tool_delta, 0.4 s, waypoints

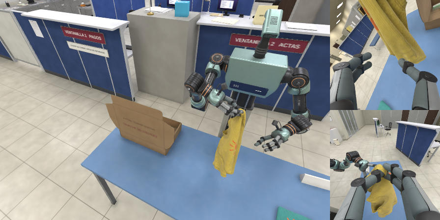R 313 512 549, 80 34 -50, -52 -3 -85, 0, tips 0 -7 146, 12 3 147, -12 2 146. L 487 736 529, -87 36 -34, -2 65 76, 60, tips 0 39 145, 12 -38 147, -12 -38 146. Base. Camera 1122, -1 67 74, 100 2 0

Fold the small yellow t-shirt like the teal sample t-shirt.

R500500500500500500501t500532478i500473483m500476485 L475539505502501472501t500500500i500500500m500500500 B500500500
